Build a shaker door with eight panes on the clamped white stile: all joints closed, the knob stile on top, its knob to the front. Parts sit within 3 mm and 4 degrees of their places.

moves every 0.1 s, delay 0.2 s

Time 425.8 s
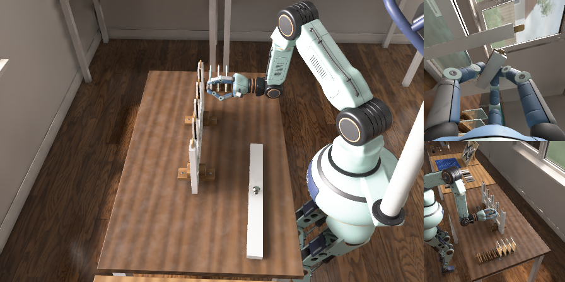C546 R501720544400500504503428569013t500473647i507505646m493505647e570638518

hold
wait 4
R499500500
R497500501
R496500501501500499500
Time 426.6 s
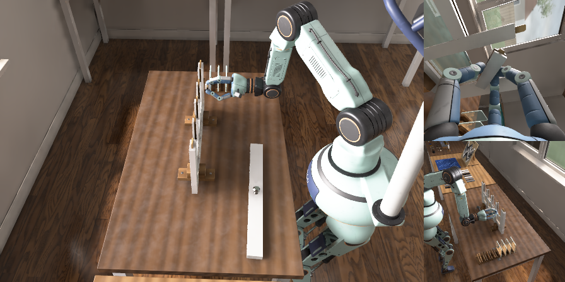C546 R500720544400500504503428569013t500473647i507505646m493505647e570638518

R496500501
R496499501501499499500
R496499501501499498500
R496500500
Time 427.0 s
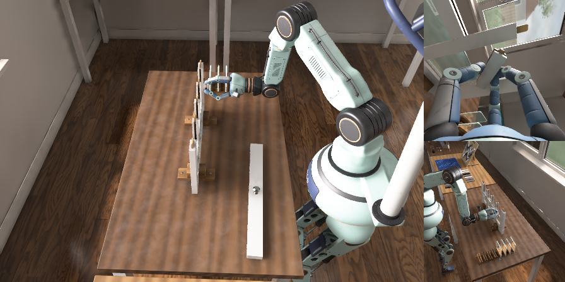C546 R498720544400501503501427568013t500473647i507505646m493505647e570638517

R496500500
R495500500
R495500500
R495500500
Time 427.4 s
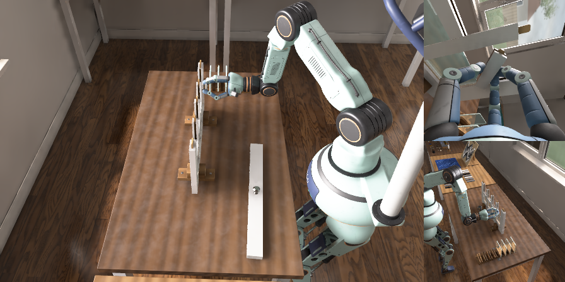C546 R497720544400502503500426568013t500473647i507505646m493505647e569637516

R495500500
R495500500
R495500500
R495500500
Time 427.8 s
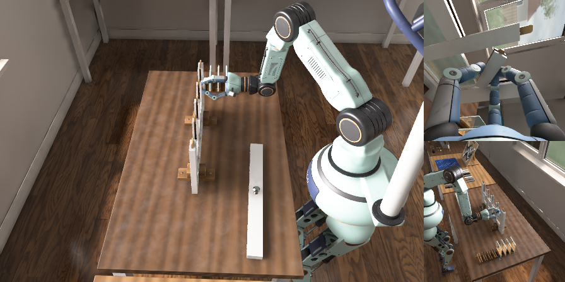C546 R494720544400502503500426568013t500473647i507505646m493505647e568638516

R495500500
R497500500504500500500
R499500500512500500500
R499500499517500499500
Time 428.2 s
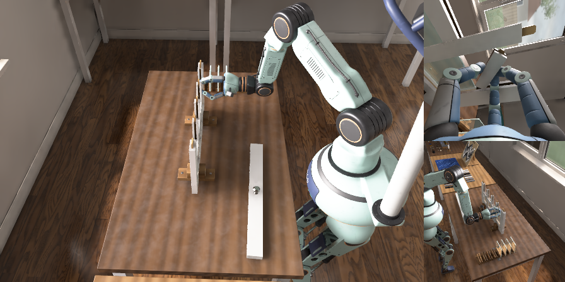C546 R492720544400502503500425566013t500473647i507505646m493505647e567638515

R499499498519500499500
R500499498519500499500
R500501498520500500500
R500502499520500500500
